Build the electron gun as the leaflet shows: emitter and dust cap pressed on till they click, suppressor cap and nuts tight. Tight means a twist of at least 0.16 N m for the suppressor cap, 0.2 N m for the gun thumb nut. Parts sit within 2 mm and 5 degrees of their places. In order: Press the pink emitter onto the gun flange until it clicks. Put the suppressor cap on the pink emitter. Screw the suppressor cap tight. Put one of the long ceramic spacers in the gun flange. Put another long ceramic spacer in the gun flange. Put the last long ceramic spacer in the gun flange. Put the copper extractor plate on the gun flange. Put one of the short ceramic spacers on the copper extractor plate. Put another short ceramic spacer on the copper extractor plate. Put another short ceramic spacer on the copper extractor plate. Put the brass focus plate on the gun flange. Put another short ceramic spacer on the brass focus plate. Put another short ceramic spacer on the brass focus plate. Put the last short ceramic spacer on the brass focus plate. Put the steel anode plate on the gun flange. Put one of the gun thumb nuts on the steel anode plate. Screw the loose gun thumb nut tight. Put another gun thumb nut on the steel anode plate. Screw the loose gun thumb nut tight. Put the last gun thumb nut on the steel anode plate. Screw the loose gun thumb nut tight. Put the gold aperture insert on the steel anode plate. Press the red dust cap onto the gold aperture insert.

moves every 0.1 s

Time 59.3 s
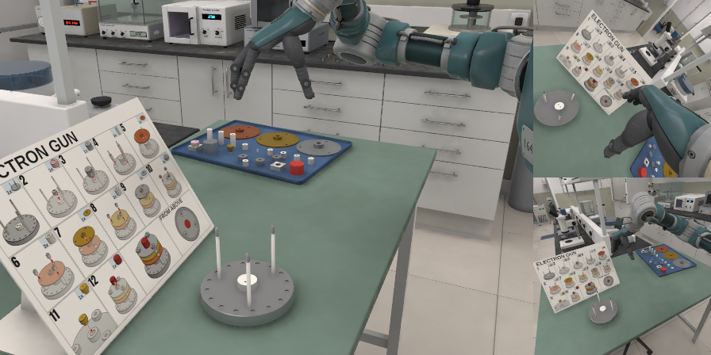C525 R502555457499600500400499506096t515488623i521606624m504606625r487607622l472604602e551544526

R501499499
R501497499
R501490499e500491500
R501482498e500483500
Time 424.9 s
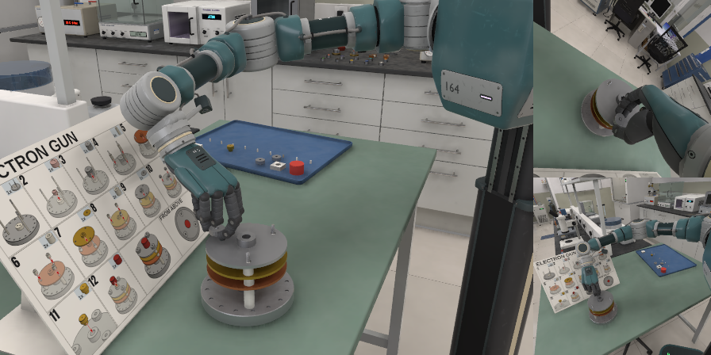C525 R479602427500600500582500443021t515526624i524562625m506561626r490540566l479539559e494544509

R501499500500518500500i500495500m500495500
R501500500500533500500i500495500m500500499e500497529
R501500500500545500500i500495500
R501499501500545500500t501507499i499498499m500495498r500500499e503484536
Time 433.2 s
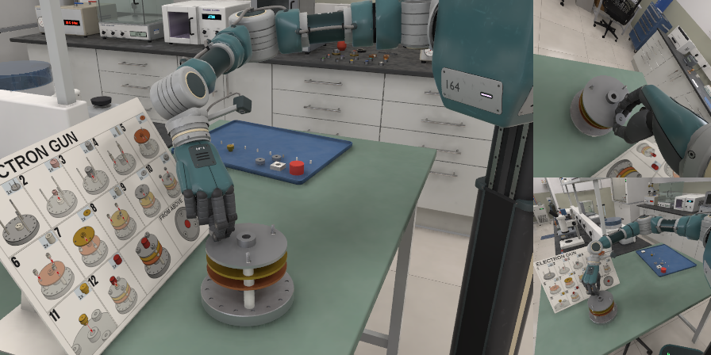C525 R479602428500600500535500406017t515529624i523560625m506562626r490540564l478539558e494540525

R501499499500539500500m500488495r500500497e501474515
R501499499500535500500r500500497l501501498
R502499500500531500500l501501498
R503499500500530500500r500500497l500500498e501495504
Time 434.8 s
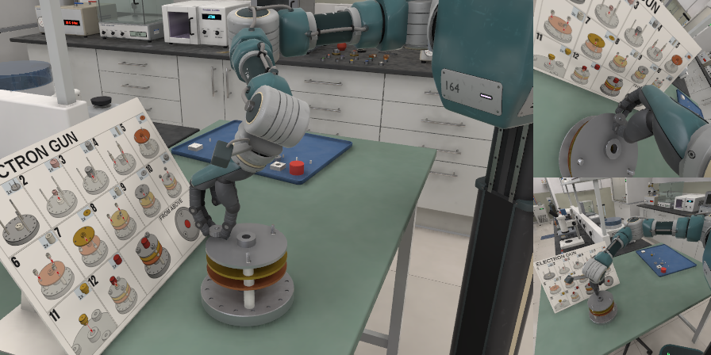C525 R478602428500600499422501563016t516530624i523561625m506561625r490543556l478542551e495537493

R505501500502552499500e511490461
R505501499501536499500e508493473
R505500499
Rt499515495m500489495
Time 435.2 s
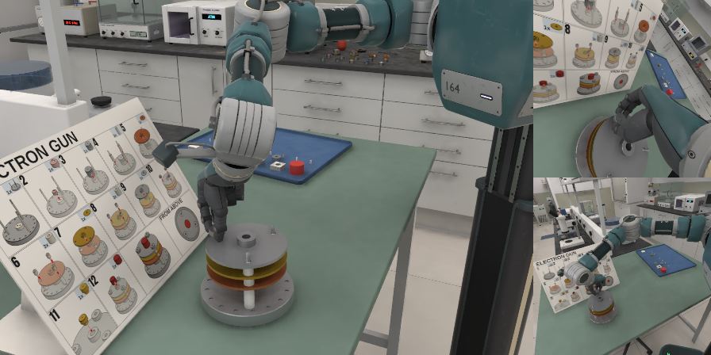C525 R478602428499600499463500593016t517530624i523561625m505560625r490543556l478542551e498533483

R505501499501500499500
hold
R502499499500500500500t498515495i500493498
hold
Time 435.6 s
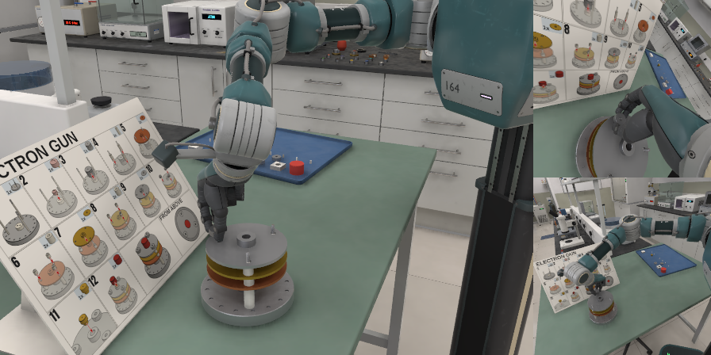C525 R478602428498600500464500593016t516529624i523560625m505560625r490543556l478542551e498533483

hold
hold
R501500500500500500500
Rt497515495
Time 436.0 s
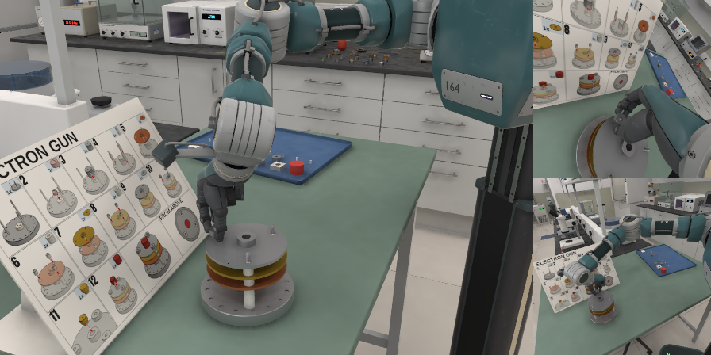C525 R478602428498600499464500593016t516529624i524560625m505560625r490543556l478542551e498533483

hold
hold
R502499499
R503499499t499509498i499497499m500494498
R505500499500498499500t500501500i500499500m500499500
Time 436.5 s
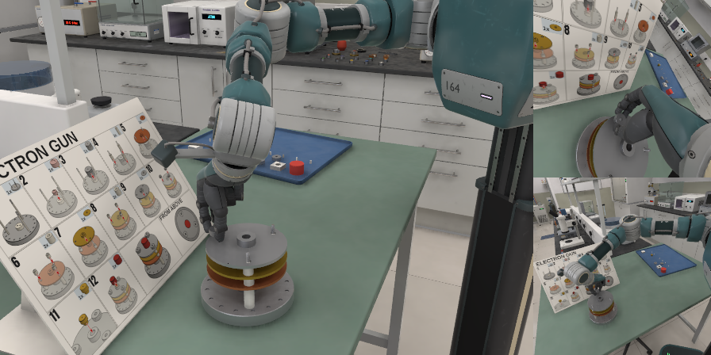C525 R478602428498600500464500593016t515529624i524559625m505561625r490543556l478542551e498533483

R506501499500497498500t500499500i500501500m500501500
Rt500498500i500501500m500501500
R504501499500497500500t499498500i500502500m500502500
R503500499500496500500t499497500i500502500m500502500
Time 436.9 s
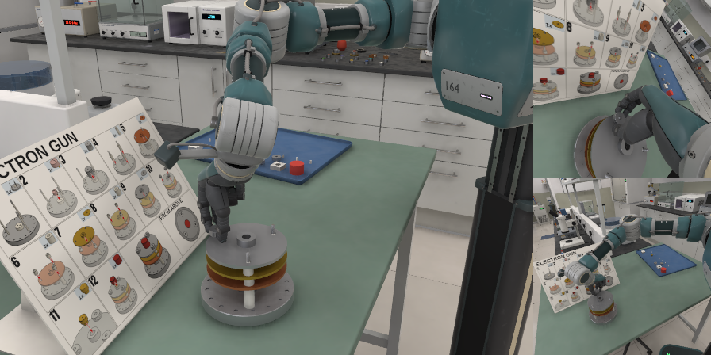C525 R478602428500600500460500592021t515527624i525563625m505563625r490543556l478542551e498533483

R502500499500493500500t500497500i499506500m500507500r500499502l500499501
R502500499500487500500t500498500i499506499m501508499r500498506l500498505
R501500500500476500500i499506499m501508499r500499504l500499504
R501500500500462500500i500502500m501505500r500497504l501498504e494488521
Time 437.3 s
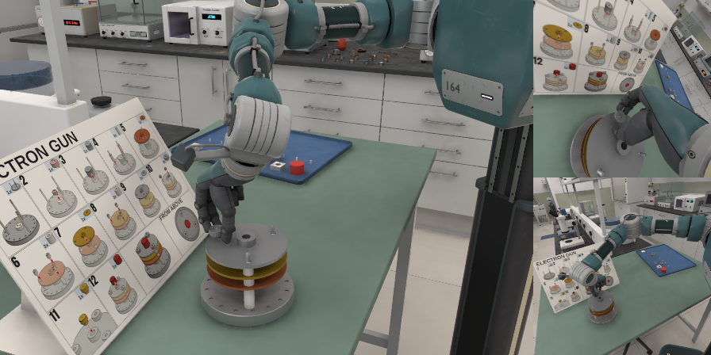C525 R479602427500600500441500581031t515524624i524570625m506570625r490541560l478540554e497532486

R501499500500451501500m500500501r500498504l501499504
R502499500500447501500i500499501m500498501l501499504e493484536
R502499500499447501500
R502499500499447501500i500499500r500500502e496488543
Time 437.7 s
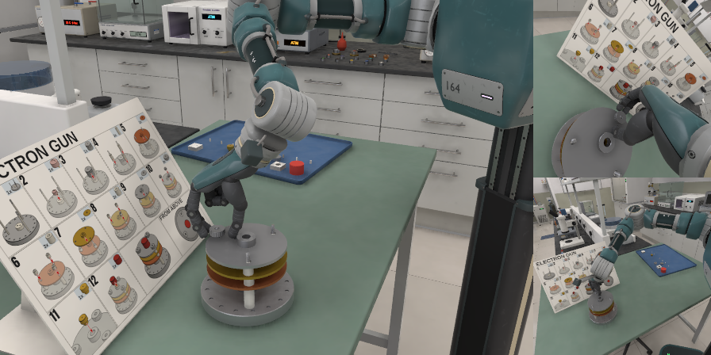C525 R479602428500600500402500517031t515524624i524570626m506570625r490539564l479539559e494525501

R501499500499447500500m500499500l500500501
R501498499499447500500r500501501e500495545
R501499499499450501500r500501501
R501499499499454501500e503494529
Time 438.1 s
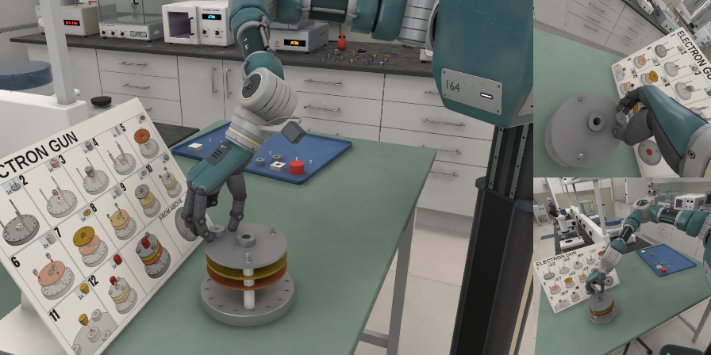C525 R479602428500600501418500442030t515524624i524569625m506569625r490540566l479539559e494522519

R501499500499457500500e505483517
R500499499499464500500
R500498499499472500500
R499498499499476500500
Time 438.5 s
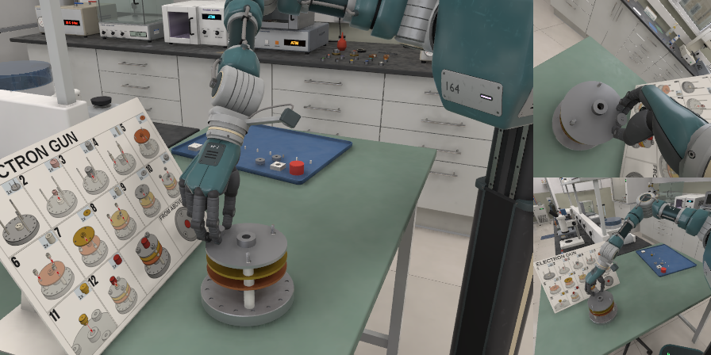C525 R479603428500600501461501408030t515524624i524569625m506569625r490540566l479539559e496516523

R499499500499476501500e498514507
R500500500500475501500e496535513
R501500500500472500500e496548511
R500500500500470500500e497548505
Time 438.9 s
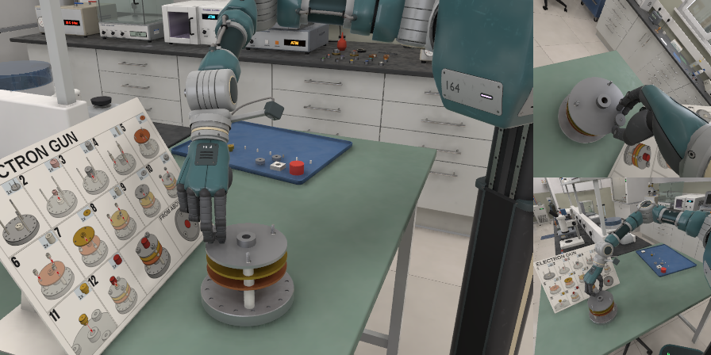C525 R479602427500600501499501400030t515524624i524569625m506569625r490540566l479539559e495528527

R501500501499468501500e499546496
R502500500500460501500
R501500500500453501500
R502501498500449500500
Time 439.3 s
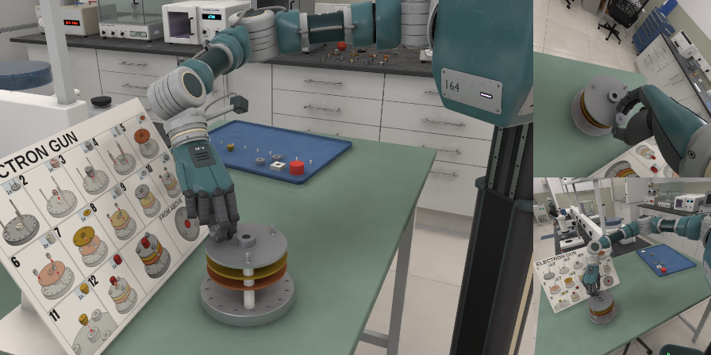C525 R479602428500600500555500416030t515524624i524569625m506569625r490540566l479539559e494543520

R502500499500451500500
R502499499500469500500
R502499500500488501500
hold
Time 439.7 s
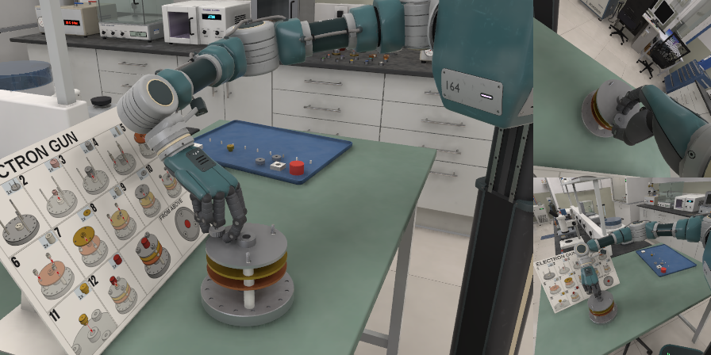C525 R479602427501600499587499451030t515524624i524569625m506569625r490540566l479539559e494546507

hold
hold
hold
R501500499501501500500t500504500i500495500m500495500
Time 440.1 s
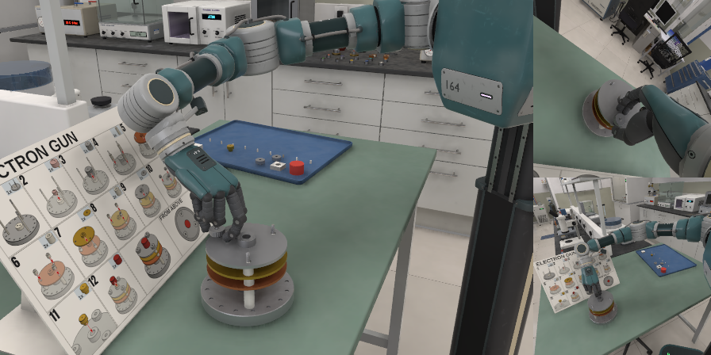C525 R479602428500600499587499451030t515524624i524569625m506569625r490540566l479539559e494545507

R501500500501502500500
R501500500500503500500t500504500i500495500m500495500
R502499500500503501500t500504500i500495500m500495500
R502499500500503501500t500504500i500495500m500495500
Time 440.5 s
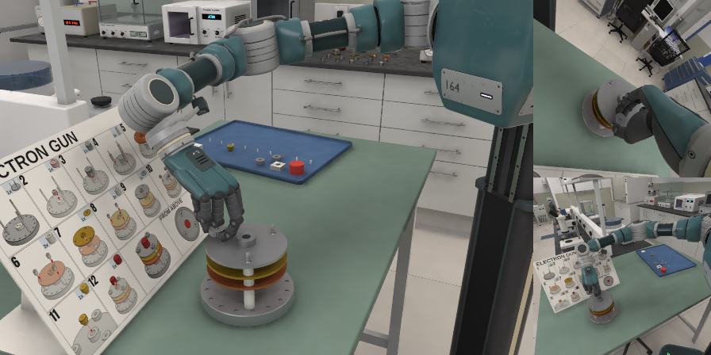C525 R479602428500600500585500448021t515528624i524563625m506564626r490540566l479539559e494545508

R502499499500505500500t500499500i500495500m500494500e499498502
R502500499500510500500i500495500m500500499e499496508
R501499500500518500500t501507498i499498499m500497498
R500499500500533500500t502516496i499497498m500495497r500500497l500501498
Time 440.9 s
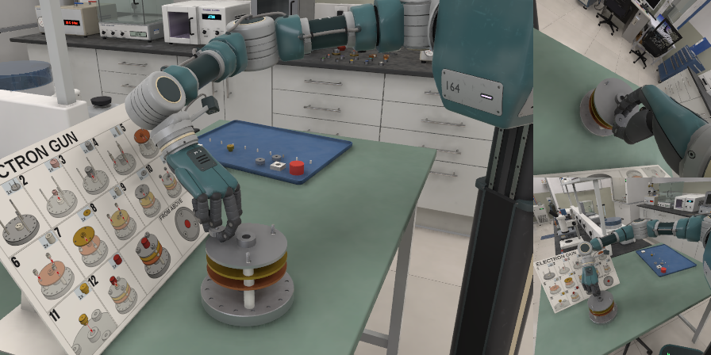C525 R479602427500600500576500435019t515527624i524559626m506562625r490540566l479539559e494544513

R500499500500545500500t502521494i498494497m500491496l501500497
R501498500499546500500t501516496m499491497r500500497e502486534
R502499499499542500500t501516495i498491497m499490496r500500497l501501497e502477525
R502499499500538500500r500500497l501500498
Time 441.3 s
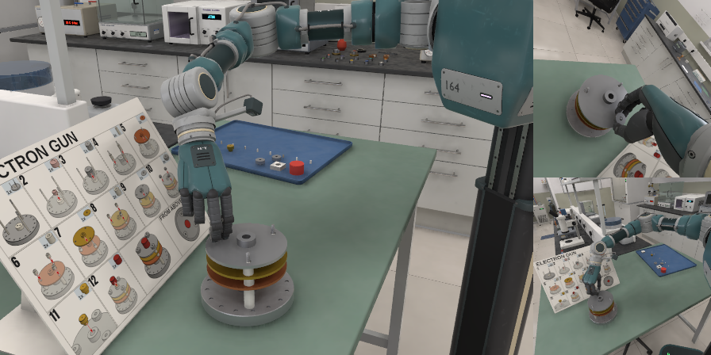C525 R479603428500600500520500402016t515530624i524560625m506562626r490540562l479539556e495538527

R502499499500534500500l500500498
R502499499500531500500r500500497l500500498
R502499500500530499500e501491503
R503499500500532499500r500501497l500501498e500502500
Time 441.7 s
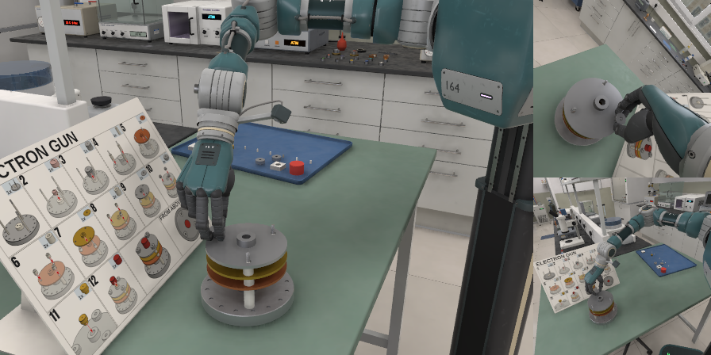C525 R479603428500600500472500404016t514530624i524560625m506562625r490540559l479540554e495531529

R503499500500535499500
R502499499500536500500
R502499500501542500500t504515496r499501499l500501499
R502500500501549499500
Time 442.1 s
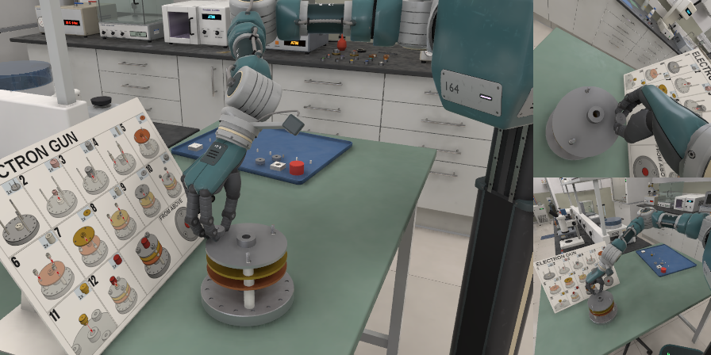C525 R478603427500600499425500434016t514531624i524560625m506563626r490541557l479541552e494534525

R502500500501553499500e496504460
R503500500501554500500r500501499l500501499
R503500500502554500500
R503500500502553499500e504513451
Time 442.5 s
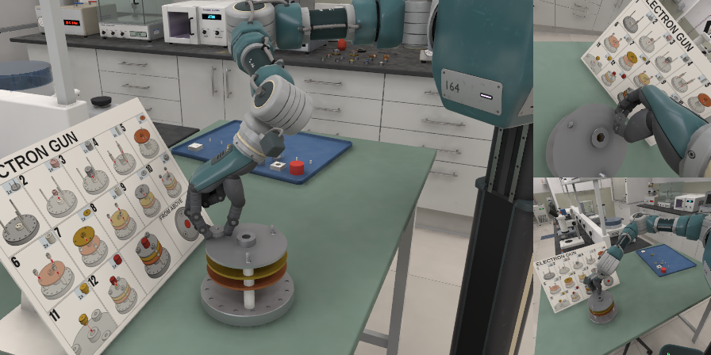C525 R478602427499600499400500508016t515531624i524561625m506562625r490542556l478542551e493538507

R503501500502553498500e506507454
R504501500501554498500e508493453
R504501500502554499500e510489457
R504501500502552498500e511489460
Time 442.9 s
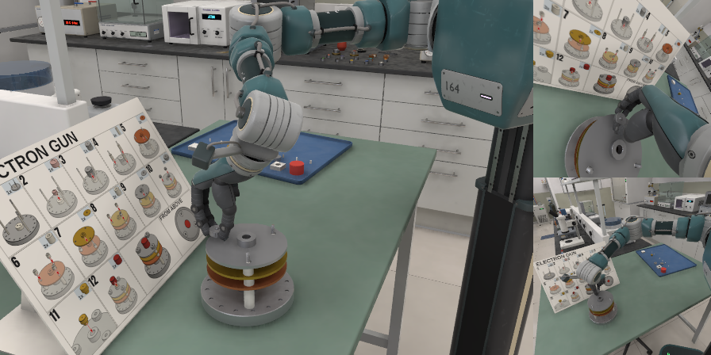C525 R478602427499600499436500577017t515530624i524560625m506564626r490542556l478542551e496536489

R505501500501536498500e508491474
hold
R507501500500503498500i499494498r500501500
hold
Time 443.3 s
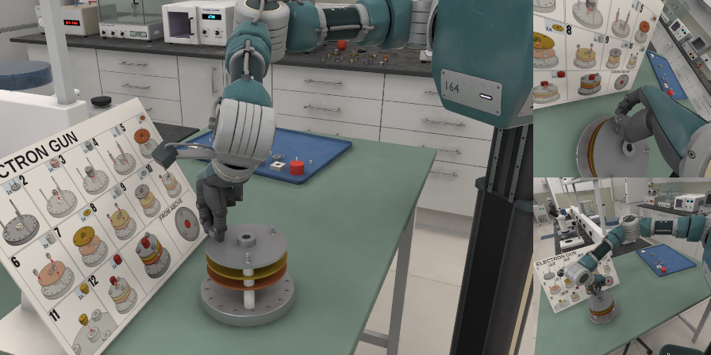C525 R477602428498600499463500593018t514530624i523559625m507567627r490542556l478542551e498533483

R502499500500500500500
hold
Rt504516495i499495498m499483493
hold
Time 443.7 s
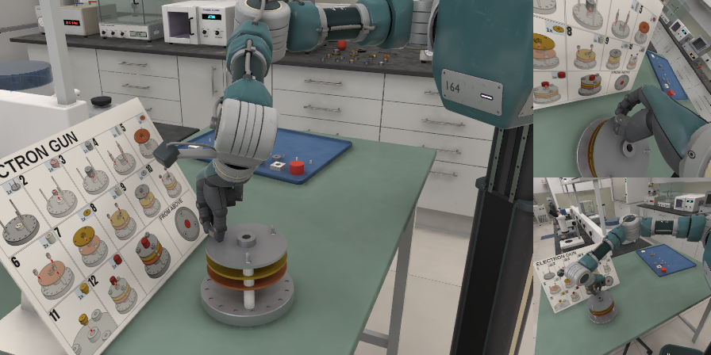C525 R477602428497600499462500593018t514530624i523559625m507567627r490543556l478542551e498533483

Rt504515495
R504500499500500499500t501508498i500498499m499492497
R506501498500500498500t499500500i500500501m499501500
R507501498500499498500t499499500i500501500m499502500
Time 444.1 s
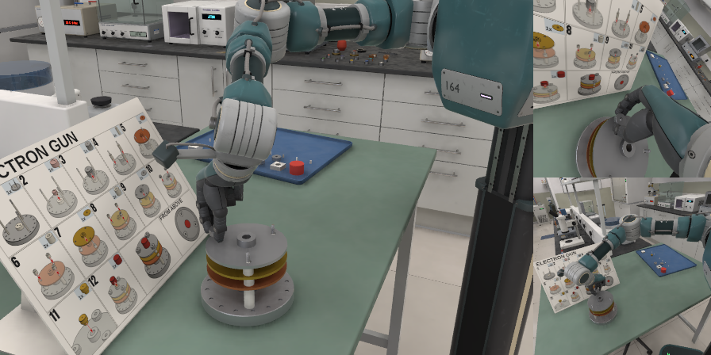C525 R477602428499600500462500593020t515529624i524560625m508567627r490543556l478542551e498533483

R506501499500498498500t499498500i500501500m499502500
R505501500500497499500t499498500i499501499m500502500
R504501500500496499500t499497500i499502500m500503500
R504501499500492500500t500496500i499506500m500503499r500500503l500500502
